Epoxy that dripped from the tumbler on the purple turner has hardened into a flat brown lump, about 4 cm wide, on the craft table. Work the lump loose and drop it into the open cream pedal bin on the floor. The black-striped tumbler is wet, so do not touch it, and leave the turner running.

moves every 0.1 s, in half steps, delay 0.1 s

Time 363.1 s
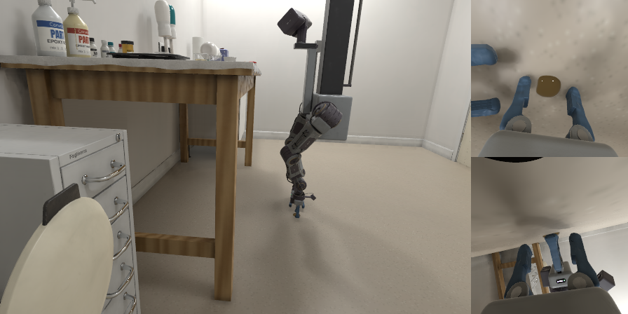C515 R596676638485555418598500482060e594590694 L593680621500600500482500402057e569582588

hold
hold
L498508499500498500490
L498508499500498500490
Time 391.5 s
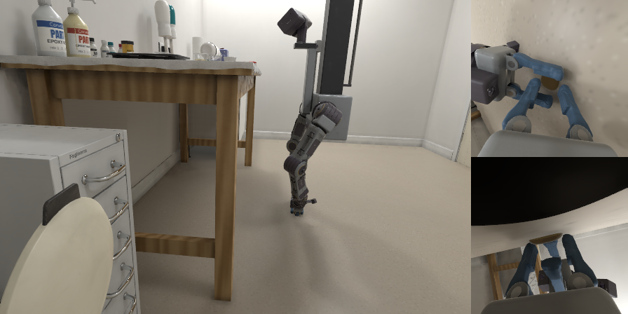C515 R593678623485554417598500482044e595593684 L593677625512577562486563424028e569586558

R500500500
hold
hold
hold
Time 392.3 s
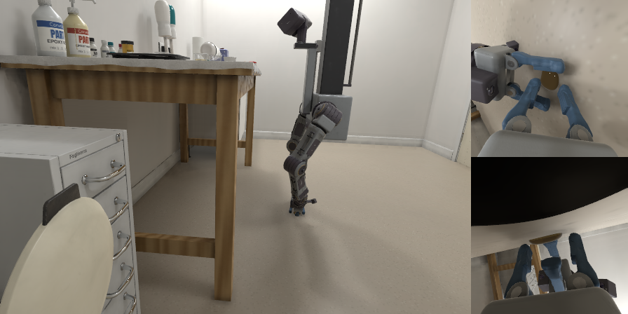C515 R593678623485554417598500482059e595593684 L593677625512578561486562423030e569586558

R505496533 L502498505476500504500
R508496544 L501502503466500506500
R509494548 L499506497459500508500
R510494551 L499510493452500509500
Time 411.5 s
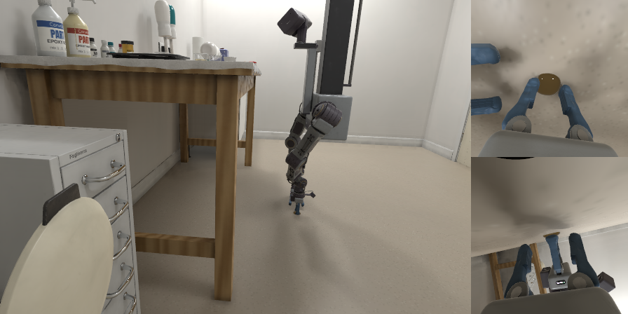C515 R597676644488554417599500486059e595590696 L594680628500600500486500401032e576587584

hold
hold
hold
hold
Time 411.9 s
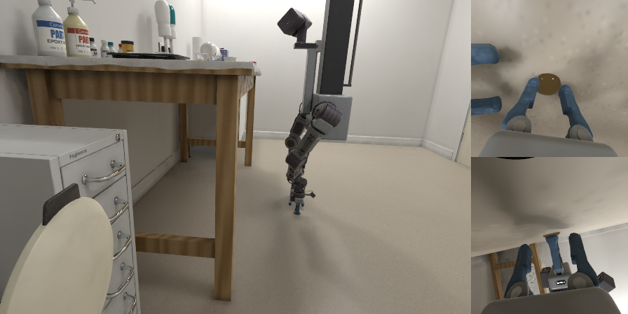C515 R597676644488554417599500486059e595590696 L594680628500600500486500401032e576587584

hold
hold
hold
Re502498510
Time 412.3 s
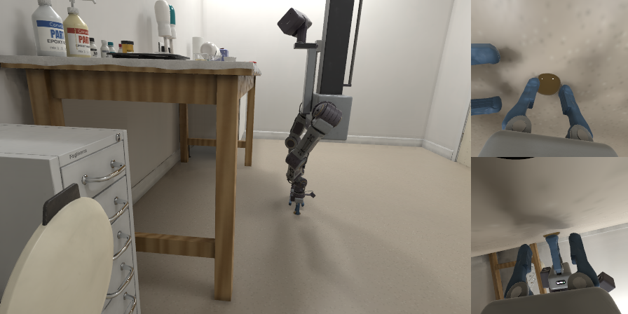C515 R597676644488554417599500486059e595590696 L594680628500600500486500401032e576587584

Re507494523
Re515490535
Re520490538
Re524490538
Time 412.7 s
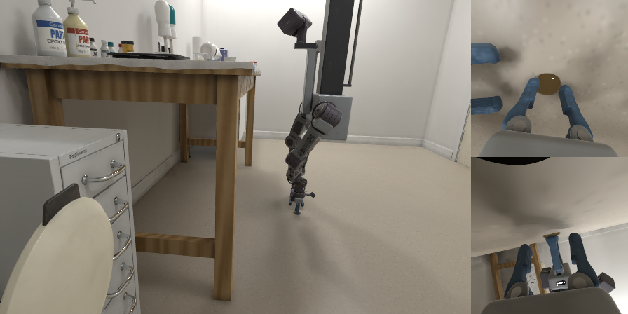C515 R597676644488555417599500486059e596589699 L594680628500600500486500401032e576587584

Re526490534
Re530492531
Re534492527
Re536494521
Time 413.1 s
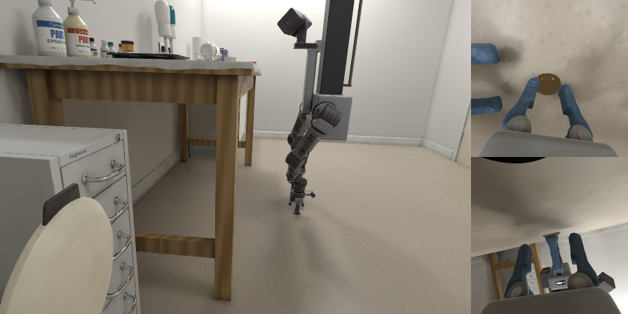C515 R597676644488554417599500485059e600587705 L594680628500600500486500401032e576587584

Re538496518
Re539498511
R500500500500500500460e539500507 L501500498498500499540
R499498502500498500460e529500504 L499498497
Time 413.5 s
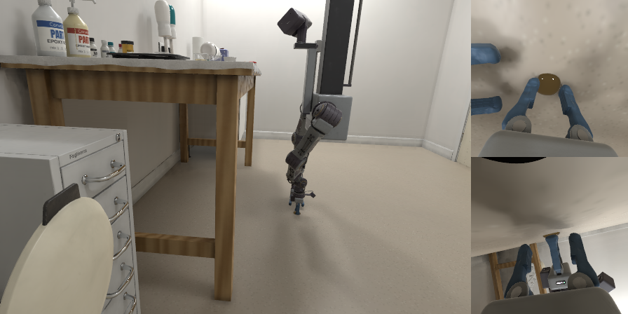C515 R597676644488554417599500485059e607587708 L595680628500600500486500401032e576587584

R501498503502498501460 L499494497
R500496504504496500460 L499486497
R501496507506494501460 L498480495502498501500
R502494510506490501462 L495476491505490498500
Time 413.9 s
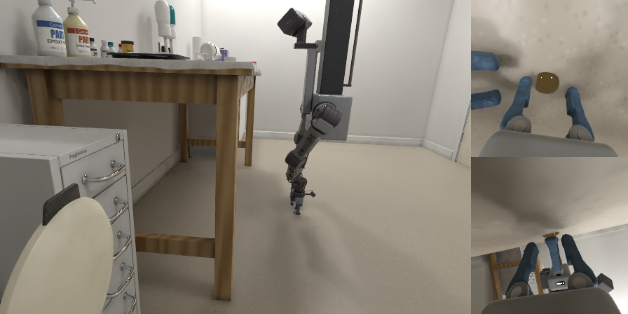C515 R597676644489555418599501487033e611586709 L595678627500600500486500401059e575587584

R503492512507488503500 L492476488509482495500
R501490512507488503500 L491482482512474492500
R503492512509486504500 L490488480518466491500
R503494512512482503500 L488494479520460490500
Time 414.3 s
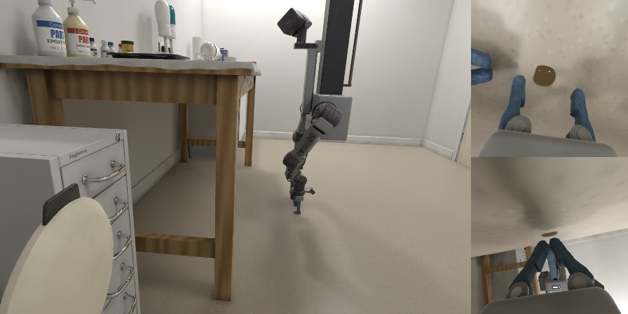C515 R597674647493559420600503494000e609584712 L593674625503600505497506400072e571587578

R504496511515476505500 L489496477521458488500
R502496510519472507500 L489496477521458488500
R502498510523468508500 L486496478521460488500
R502500510524464509500 L486494478523460489500
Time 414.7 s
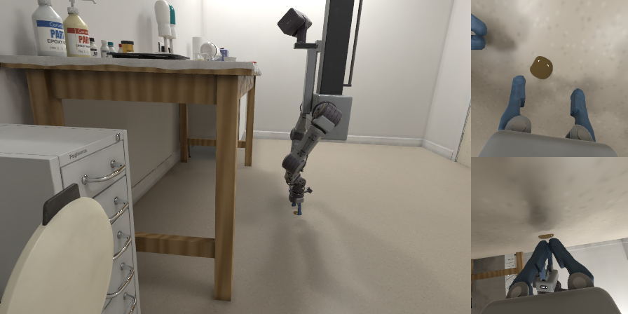C515 R598673648502566425599506508000e605582715 L592673621507598519522517404072e568586565

R503502508524462509500 L486494478523458489500
R501500507524462509500 L486494478523458489500e515496430
R501500507526462510500 L487496476522458490500
R502500510527462508500 L486496478522458490500
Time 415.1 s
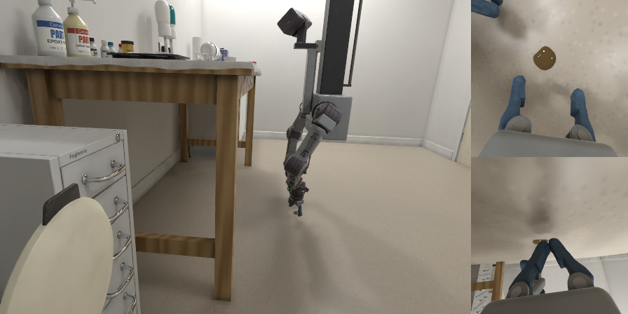C515 R598673650513577438595509531000e599580716 L589672618507594533547526415072e568585553

R502500510527460508500 L488494479523458489500
R502500510527462508500 L487494481523458489500
R500500509526462510500 L488496483523458489500
R501502507526462510500 L491500487521458488500
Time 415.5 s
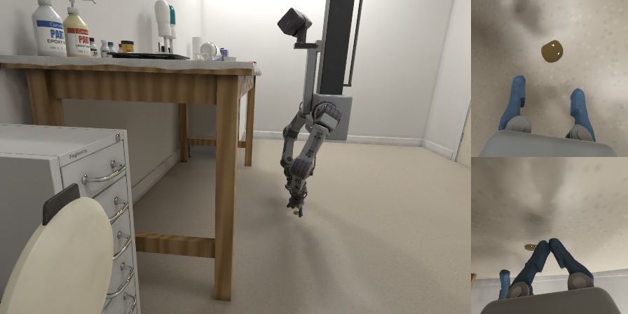C515 R599673652521587455585507553000e593579715 L587671614503589546568532434072e572584543

R500502504526462510500e471508471 L495504491521458488500
R501502498527462508500 L497506497521458488500
R497504492527462508500 L497506501522458490500
R496506485527462508500 L497506501522458490500
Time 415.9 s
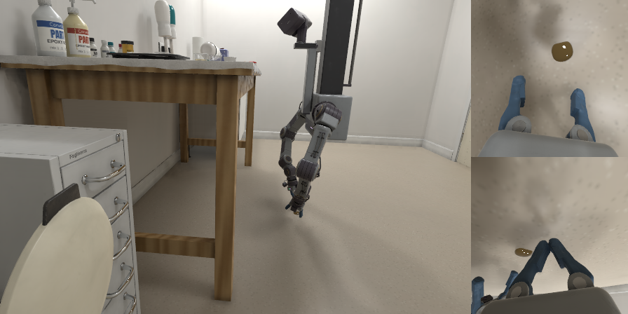C515 R599674652524594474570502571000e588580710 L585672613497582557584533457072e577584538

R494506480526462510500 L497506501522458490500
R496506476526462510500 L498506499520458490500
R496506476526462510500 L499506502521458488500e550516501
R497506477527462508500 L499506502521458488500
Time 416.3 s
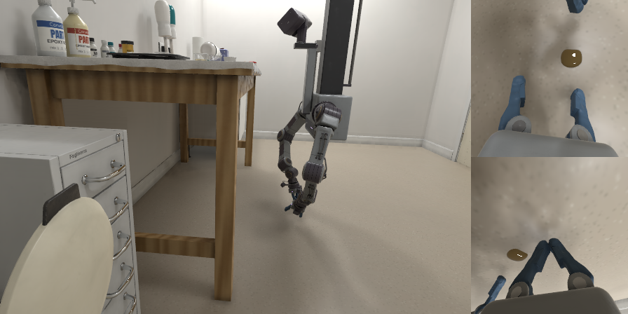C515 R598675649522597494552494585000e582583700 L585673613486575565594531484072e584586537

R497506477527462508500 L499508502520458490500
R496506476526464510500 L500508500520458490500
R496506476523468508500 L500508500520458490500
R497506479521474507500 L499508502523458489500
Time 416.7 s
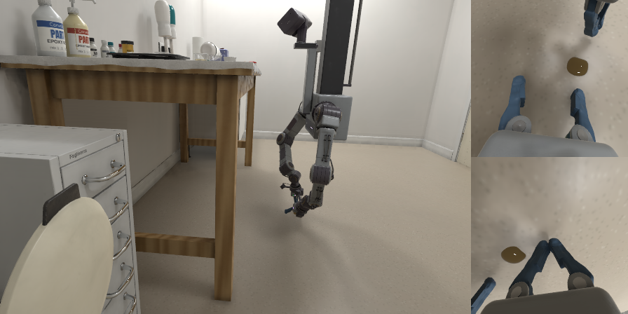C515 R597676645514598515531481593000e579586681 L584675613473567569596523515072e594590539

R497506479517480506500 L497508505522458490500
R497506479514482504500 L498510508520458490500
R498506479510486502500 L498510508520458490500
R498508481509486504500e519506458 L498510510520460490500
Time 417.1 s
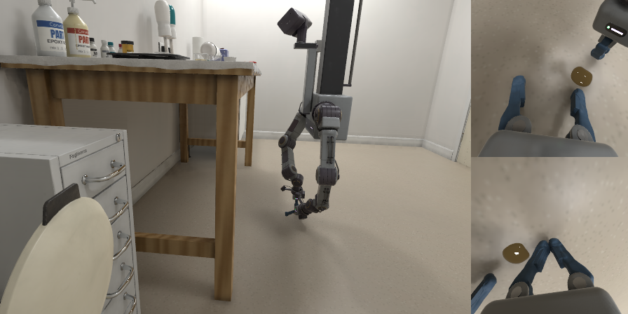C515 R596677642510597524521474594000e580587673 L584676614462561569591515538072e600592543

R498508481509488504500e522506462 L498510508518462491500
R498506481507488503500e521506464 L500508509512470492500
R497506483507490503500 L502506505510480493500
R498504486505492503500 L499504502505488498500
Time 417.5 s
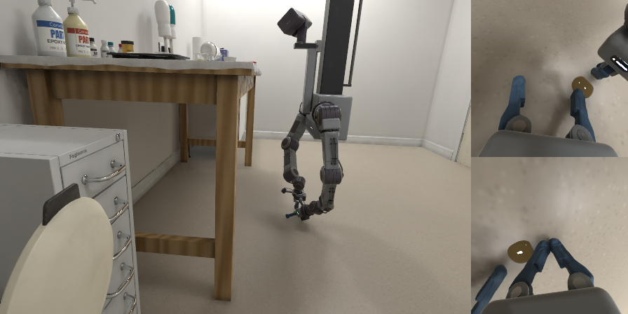C515 R596679639506595530515470594000e584588665 L584678615451557566582505557072e608594550

R496502489504494502500
L498500499500498500500
hold
hold
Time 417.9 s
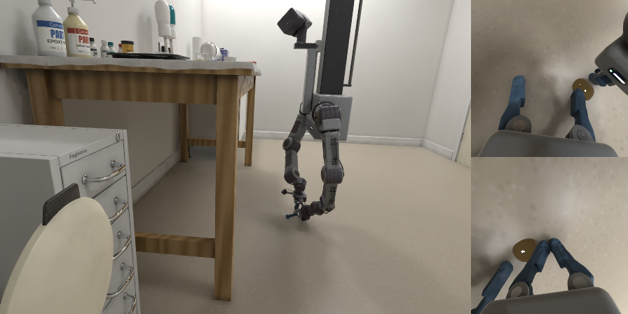C515 R596679637504595532512468594000e585588661 L584678615449556565580503560072e609594553

hold
hold
hold
hold
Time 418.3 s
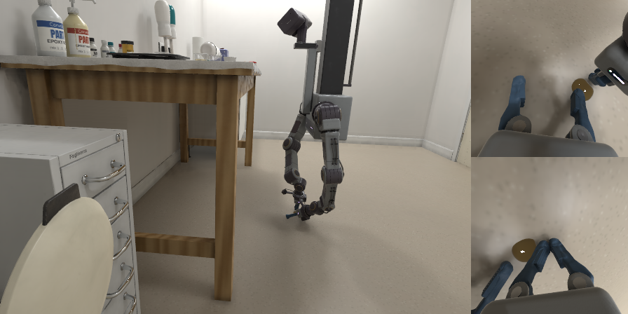C515 R596679637504595532512468594000e585588661 L584678616449556565580503560072e609594552

hold
Re509506509
Re514510513
R502502501e517512516
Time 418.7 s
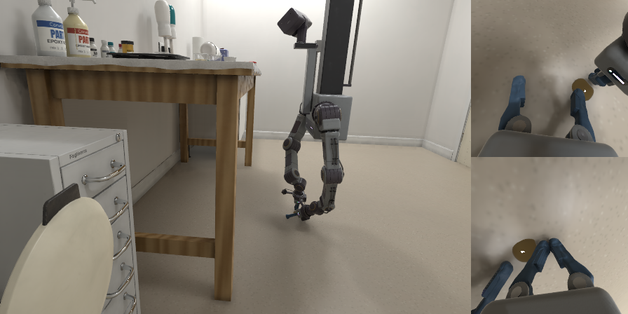C515 R596679637504595532512468594000e585588661 L584678615449556565580503560072e609594552

R501504498e513510510 L501504503
R501508498e512506503 L499508502
R500508496e508502497 L499510502
R499508497e507500494 L499508502
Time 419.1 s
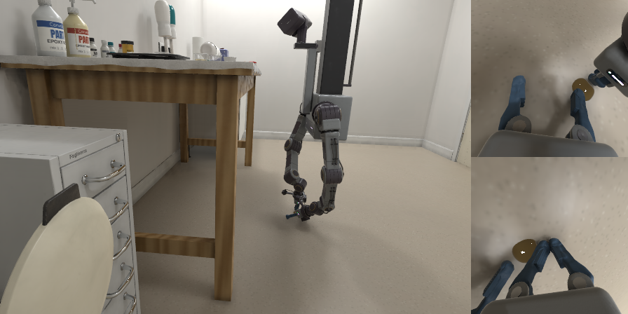C515 R596680637504595532512468594000e588589663 L584679616449556565580503560072e609594553

Re503500495 L502506501
hold
hold
hold
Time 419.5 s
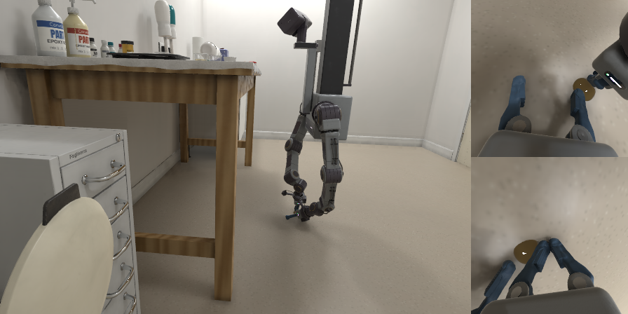C515 R595681636504595532512468594000e589589663 L584679616449556566580502560072e610594555

hold
hold
hold
hold
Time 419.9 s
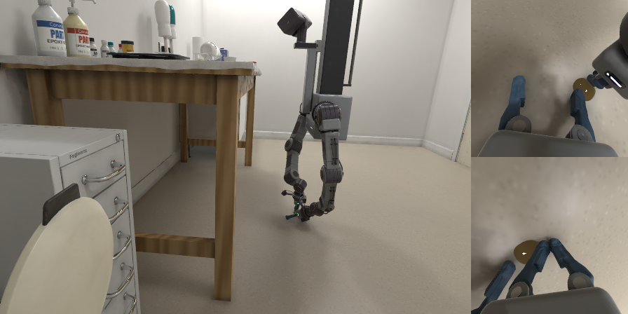C515 R595681636504595532512468594000e588589663 L584679616449556566580502560072e610594555

R503500503
hold
hold
R502500501
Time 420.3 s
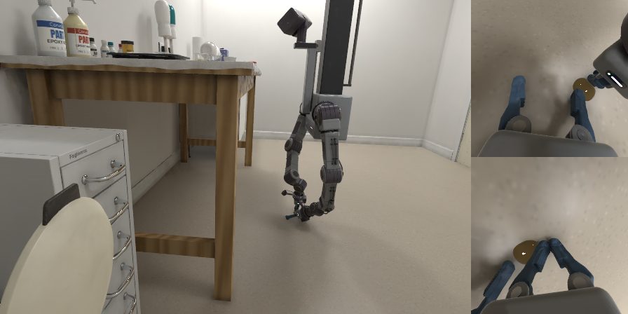C515 R596681637504595532512468594000e588589663 L584679616449556566580502560072e610594555

hold
hold
hold
hold
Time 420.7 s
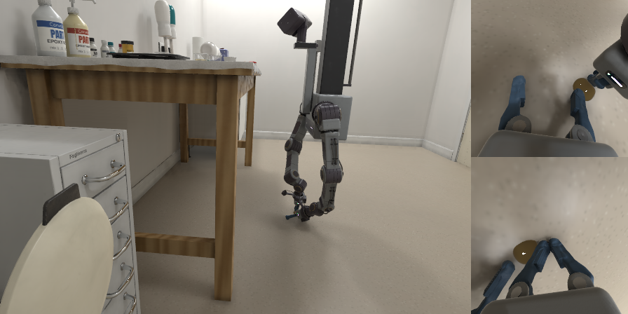C515 R596681637504595532512468594000e588589663 L584679616449556566580502560072e610594555

hold
hold
hold
hold
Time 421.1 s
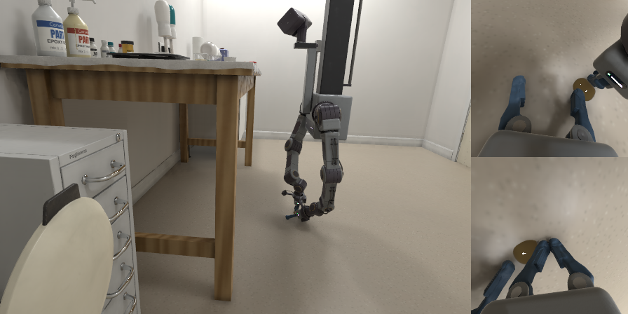C515 R596681637504595532512468594000e588589663 L584679616449556566580502560072e610594555

hold
hold
hold
hold
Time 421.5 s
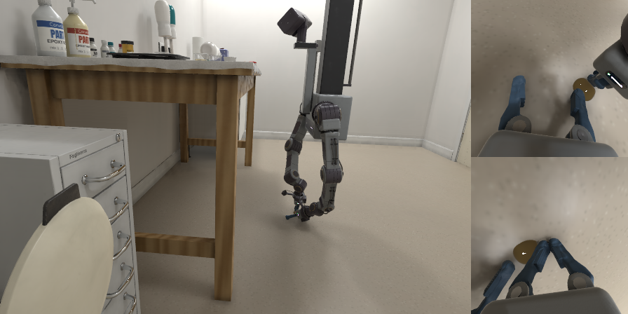C515 R596681637504595532512468594000e588589663 L584679616449556566580502560072e610594555

hold
hold
Re506504505
Re510508511
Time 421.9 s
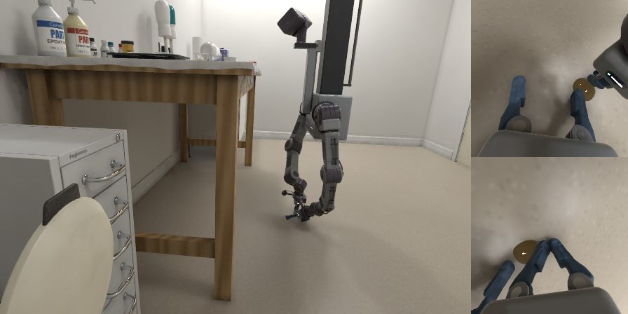C515 R596681637504595532512468594000e588589663 L584679616449556566580502560072e610594555

hold
R503502499e510506507 L501504503
R503502495e509504500 L500504504
R501502489e509502495 L502504505
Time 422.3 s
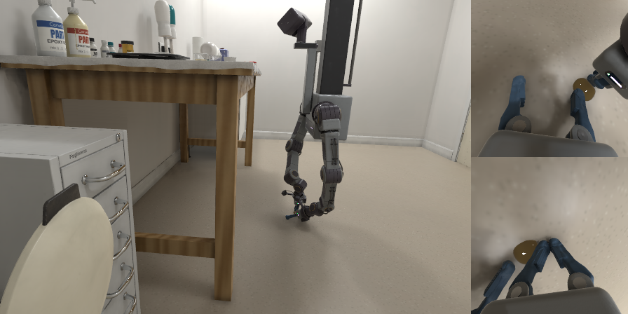C515 R595681636504595532512468594000e590590664 L584679616449556566580502560072e610594555

R500502487e507502490 L501504507
R500502485e506500487
R499502482e504500486
hold
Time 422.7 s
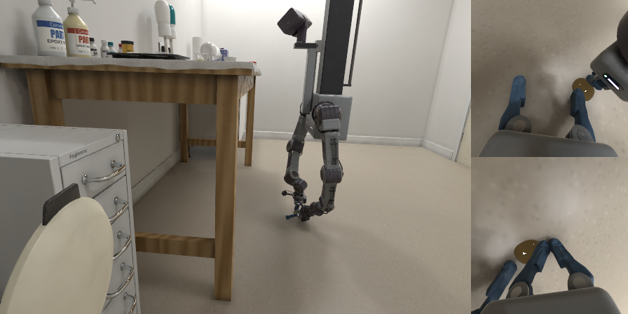C515 R595681636504594533512467594000e591591664 L584679616450556566580502559071e609594554

hold
hold
hold
hold
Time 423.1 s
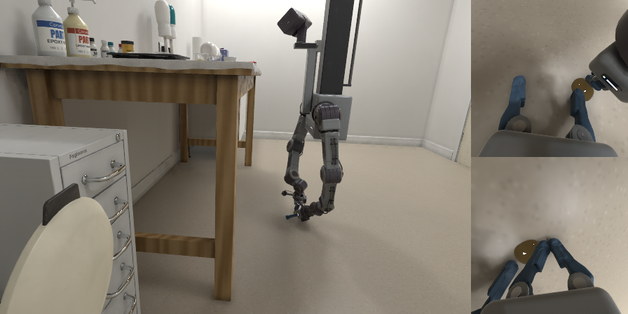C515 R595681636504594533512466593000e591591663 L584679616450556566581502559071e609594554

hold
hold
hold
hold
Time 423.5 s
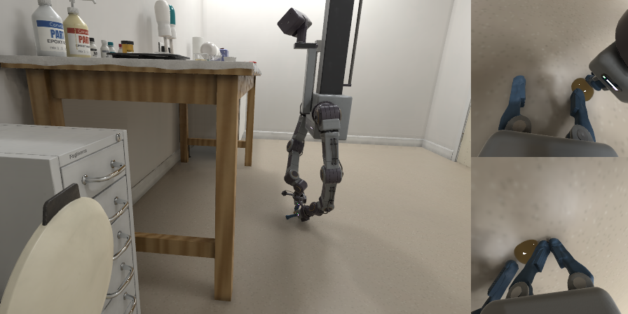C515 R595681636504594533512466593000e591591663 L584679616450556566581502559071e609594554

hold
hold
hold
R500502491
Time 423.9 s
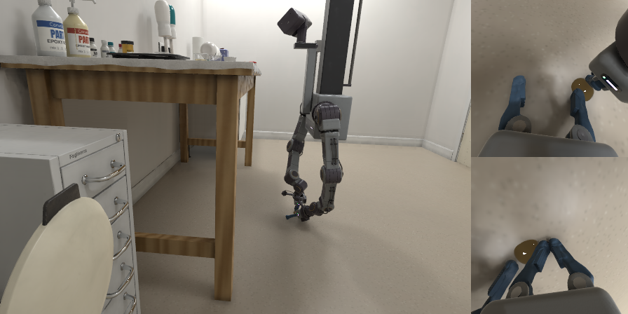C515 R595681636504594533512466593000e591591663 L584679616450556566581502559071e609594554

R501500498
R502500501
hold
R502500496
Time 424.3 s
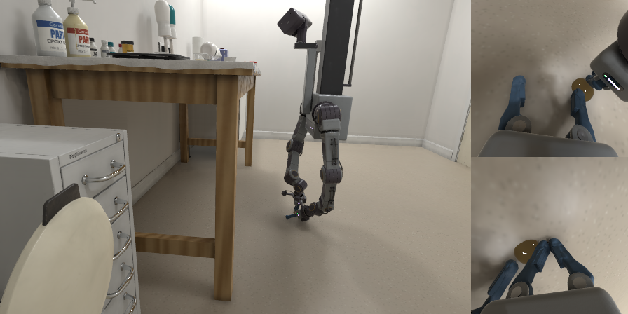C515 R595681636504595532512468594000e591591665 L584679616450556566580502559072e609594555

R501500494
R501500489 L499504502
R500500487500500500500
hold
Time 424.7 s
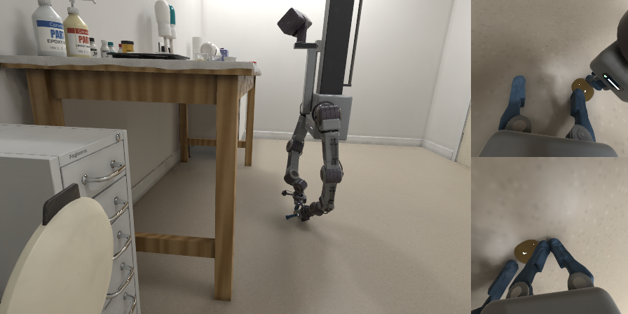C515 R595681636504594533512467594000e591591664 L584679616450556566580502559071e610594555

hold
hold
hold
hold
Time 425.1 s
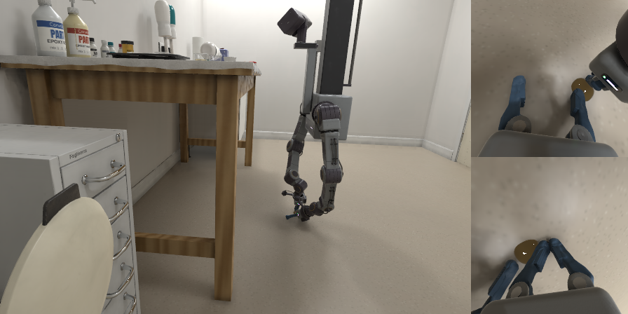C515 R595681636504594533512467593000e591591664 L584679616450556566580502559071e609594555

hold
hold
hold
hold
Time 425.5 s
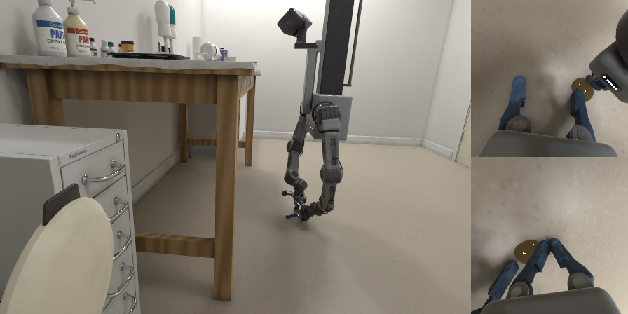C515 R595681636504594533512467593000e591591664 L584679616450556566580502559071e609594554

hold
hold
hold
hold
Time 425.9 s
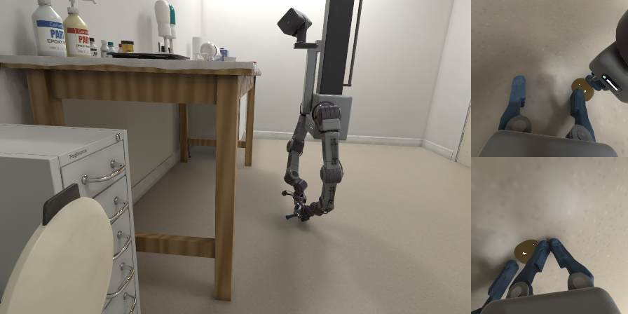C515 R595681636504594533512467593000e591591664 L584679616450556566580502559071e609594554

hold
hold
hold
hold
